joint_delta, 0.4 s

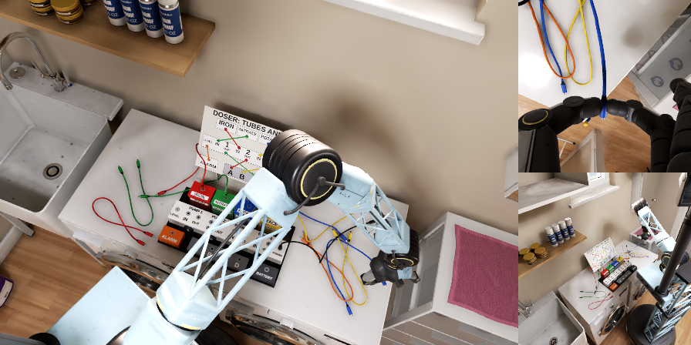R joints -2 61 -35 98 51 31 -26, 695 -312 151, 4 -13 -99, 81 -58 11, 3, tips 0 -15 158, 30 100 174, 0 12 161, -30 99 174. Torso joints 763. Base. Camera 169 -161 1401, 39 28 -88, 64 -76 5

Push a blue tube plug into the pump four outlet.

R421480414490480587646497t500515490i500496502m500475484r500497502 T501 B500500500
